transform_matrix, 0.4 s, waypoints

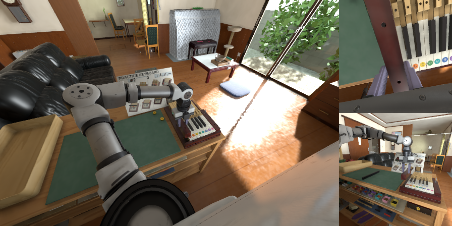R 605 -253 141, -4 -4 -100, 0 -100 4, 34. Base. Camera 245 -29 661, 65 -25 -72, -37 -93 0
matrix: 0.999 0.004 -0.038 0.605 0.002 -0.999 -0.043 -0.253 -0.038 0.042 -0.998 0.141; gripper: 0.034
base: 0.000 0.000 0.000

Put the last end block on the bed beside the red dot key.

matrix: 1.000 0.004 -0.028 0.605 0.003 -0.999 -0.037 -0.254 -0.028 0.037 -0.999 0.131; gripper: 0.000
